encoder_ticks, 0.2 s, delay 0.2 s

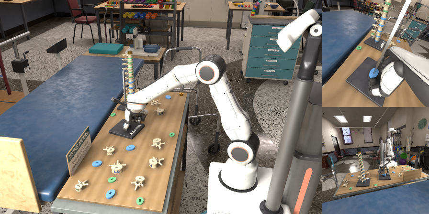R joints 17 22 107 -71 46 115, 651 -295 43, 34 -4 -94, -7 -100 2, 32, tips 22 29 159, 22 104 161, 9 62 106, -14 58 93, -30 56 84. Torso joints 357. Base. Camera 229 1027 903, 15 -87 -48, -98 -17 0
2241,2295,3260,1243,2566,3358,32,22,29,159,22,104,161,9,62,106,-14,58,93,-30,56,84,357,0,0,2048

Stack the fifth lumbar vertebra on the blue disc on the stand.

2198,2271,3224,1292,2731,3316,36,21,26,165,21,107,167,9,62,106,-14,58,93,-30,56,85,357,0,0,2048
